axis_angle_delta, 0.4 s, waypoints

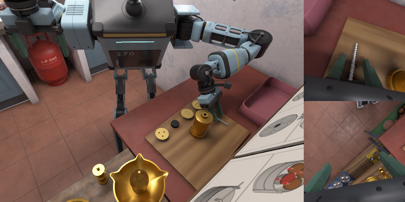R 411 -283 323, 0 0 -100, 0 100 0, 110. L 479 343 38, 48 42 -77, 67 -75 1, 40. Base. Camera 911 -22 628, -67 11 -74, 11 99 5

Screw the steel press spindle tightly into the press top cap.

right position: 0.0 0.0 0.0
left position: 0.1 0.0 -1.3; rotation: -0.51 -0.86 0.03 0.2; gripper: 3.2
base: 0.0 0.0 0.0
